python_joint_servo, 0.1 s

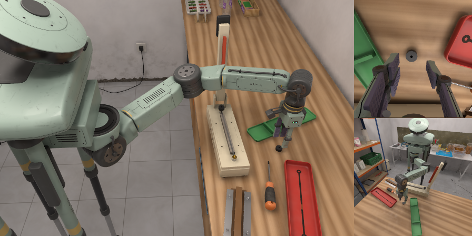R joints -43 101 85 67 -98 -99 -28, 843 97 67, -1 0 -100, 5 -100 0, 44. Torso joints 602. Base. Camera 438 -662 889, 2 73 -68, 100 -4 -1
arm.servo_j([-0.752, 1.761, 1.477, 1.169, -1.713, -1.735, -0.486])
arm.gripper.move(0.044)
torso.move(0.602)
base.move(0.000, 0.000, 0.000)

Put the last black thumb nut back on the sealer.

arm.servo_j([-0.749, 1.758, 1.476, 1.167, -1.709, -1.730, -0.476])
